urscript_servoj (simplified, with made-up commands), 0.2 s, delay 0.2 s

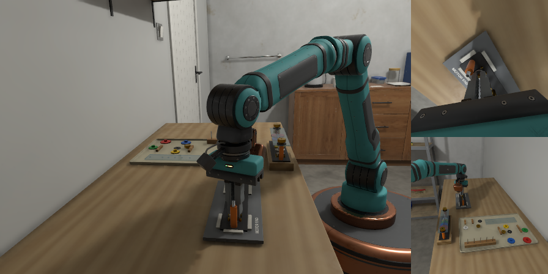R joints -37 28 75 0 77 164, 756 518 840, 0 0 -100, 80 -60 0, 6. Camera 871 1058 1160, -10 -96 -27, -99 12 -5
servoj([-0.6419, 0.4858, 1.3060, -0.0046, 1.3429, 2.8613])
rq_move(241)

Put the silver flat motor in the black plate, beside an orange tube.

servoj([-0.6424, 0.4863, 1.3019, -0.0049, 1.3478, 2.8618])
rq_move(209)
